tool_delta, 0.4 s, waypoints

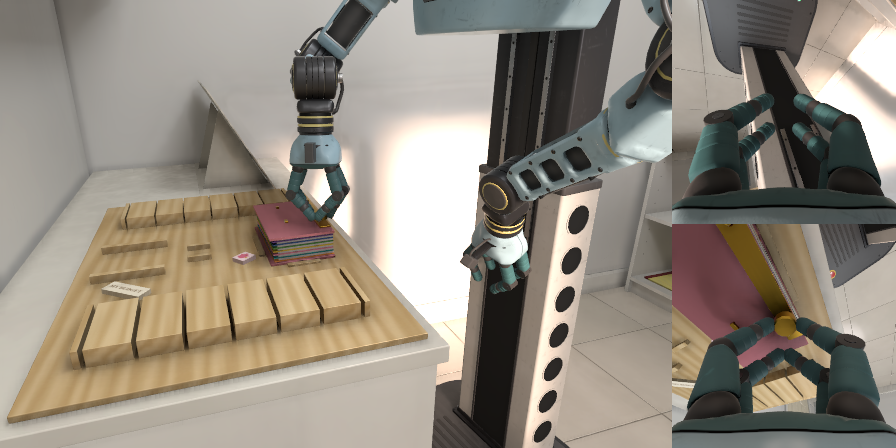R -37 258 763, -1 100 -9, 99 -1 -17, 19, tips 19 -16 130, 19 19 131, -19 6 127, -19 -6 127. L 275 380 758, 11 88 45, -62 -29 72, 19, tips 19 18 131, 19 -18 131, -19 -18 131, -19 18 131. Base. Camera 1140, -1 34 94, 100 2 0

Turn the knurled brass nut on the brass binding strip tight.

R504488499508500587485t500512495i500480492m500493497r500507496 L500500500500500500501t500500500i500500500m500500500r500500499 B500500500
